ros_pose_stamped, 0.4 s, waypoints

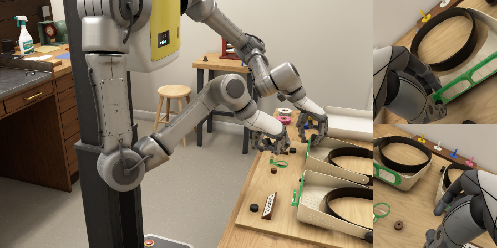R 456 -59 970, 0 24 -97, 100 0 0, 12, tips 16 31 122, 18 71 124, 7 47 80, -11 43 71. L 556 170 917, -4 0 -100, -100 0 4, 14, tips 16 -36 134, 25 -66 135, 7 -66 135, -11 -43 71. Base. Camera 571 -1009 1466, -33 85 -40, 93 36 0
right_pose: {position: {x: 0.4562, y: -0.0589, z: 0.9696}, orientation: {x: -0.701, y: -0.703, z: -0.086, w: 0.087}}
right_gripper: {position: 0.0124}
right_thumb: {thumb_x: 0.0164, thumb_y: 0.0306, thumb_z: 0.1222}
right_index: {index_x: 0.0179, index_y: 0.0712, index_z: 0.1235}
right_middle: {middle_x: 0.0070, middle_y: 0.0472, middle_z: 0.0797}
right_ring: {ring_x: -0.0107, ring_y: 0.0434, ring_z: 0.0714}
left_pose: {position: {x: 0.5561, y: 0.1696, z: 0.9172}, orientation: {x: 0.705, y: -0.709, z: -0.013, w: 0.012}}
left_gripper: {position: 0.0142}
left_thumb: {thumb_x: 0.0161, thumb_y: -0.0356, thumb_z: 0.1344}
left_index: {index_x: 0.0254, index_y: -0.0661, index_z: 0.1355}
left_middle: {middle_x: 0.0069, middle_y: -0.0659, middle_z: 0.1354}
left_ring: {ring_x: -0.0107, ring_y: -0.0434, ring_z: 0.0713}
base: {forward: 0.0000, left: 0.0000, turn_left: 0.000}

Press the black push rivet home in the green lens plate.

right_pose: {position: {x: 0.4562, y: -0.0588, z: 0.9696}, orientation: {x: -0.701, y: -0.703, z: -0.086, w: 0.087}}
right_thumb: {thumb_x: 0.0164, thumb_y: 0.0305, thumb_z: 0.1221}
right_index: {index_x: 0.0173, index_y: 0.0705, index_z: 0.1234}
right_middle: {middle_x: 0.0070, middle_y: 0.0473, middle_z: 0.0799}
right_ring: {ring_x: -0.0107, ring_y: 0.0434, ring_z: 0.0715}
left_gripper: {position: 0.0062}
left_thumb: {thumb_x: 0.0167, thumb_y: -0.0398, thumb_z: 0.1336}
left_index: {index_x: 0.0255, index_y: -0.0591, index_z: 0.1356}
left_middle: {middle_x: 0.0069, middle_y: -0.0609, middle_z: 0.1354}
left_ring: {ring_x: -0.0107, ring_y: -0.0434, ring_z: 0.0719}
